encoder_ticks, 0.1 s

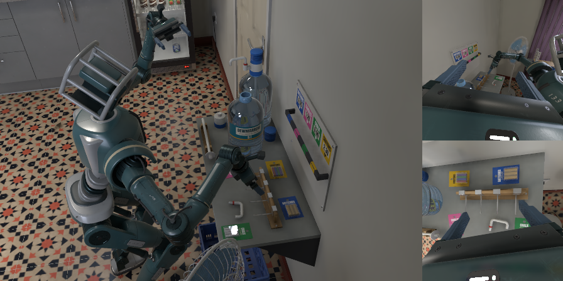R joints 62 83 -46 117 -99 80 39, 455 -386 168, 48 5 -87, -9 -99 -10, 110. L joints 80 40 -14 95 -54 79 -27, 397 155 520, 5 -100 -7, -98 -4 -22, 110. Torso joints 245. Base. Camera -92 -1290 1264, 30 70 -65, 90 -43 -5
2748,2996,1525,3377,923,2954,2488,110,2953,2499,1886,3129,1429,2945,1738,110,245,0,0,2048

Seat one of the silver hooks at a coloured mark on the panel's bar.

2742,3031,1474,3377,868,2953,2551,110,2953,2498,1886,3129,1429,2946,1738,110,245,0,0,2048
